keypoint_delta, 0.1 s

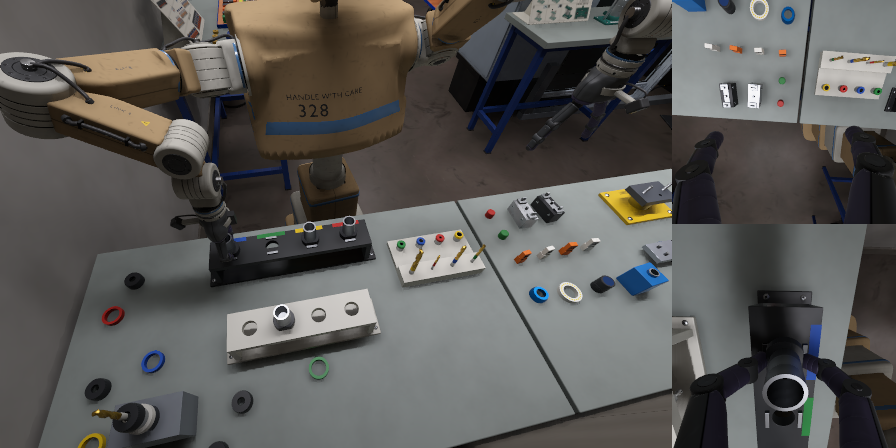R -248 632 386, -2 100 1, -18 -1 98, 31, tips 0 -24 145, 0 24 146. L 498 404 535, 0 100 0, -95 0 -31, 126, tips 0 75 146, 0 -74 147. Base. Camera 738, 2 81 59, 100 -2 0

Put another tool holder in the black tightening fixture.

R500500501498500514503500485t500527488i500461480 L500500500 B500500500
